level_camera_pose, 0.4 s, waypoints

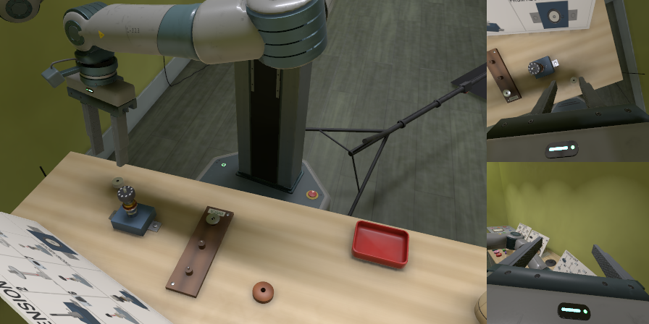R -358 75 708, 33 7 -94, -94 0 -33, 128. L -285 547 612, -10 99 -12, -86 -3 51, 56. Camera 1463, -2 69 73, 100 2 0
R410519427533507406406500467128 L429637403490599488414497551056

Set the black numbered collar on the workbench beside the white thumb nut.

L439634385477595479431499572056
